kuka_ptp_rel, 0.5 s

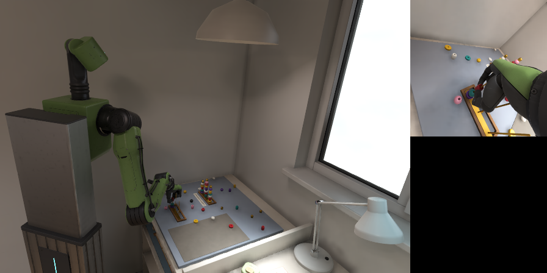R joints -24 19 116 -56 26, 364 -265 822, 4 -4 -100, 98 -22 5, 4, tips 18 33 106, 19 58 109, 6 44 67, -10 42 59. Torso joints 795. Base. Camera -734 -671 1624, 92 21 -33, 25 -97 7

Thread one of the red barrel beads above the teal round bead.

PTP_REL {A1 -0.03, A2 0.23, A3 0.59, A4 -0.56, A5 0.20}
GRIP(8.0)
SET_thumb({thumb_x 0.1, thumb_y -5.0, thumb_z 1.8})
SET_index({index_x -1.1, index_y 8.0, index_z 2.7})
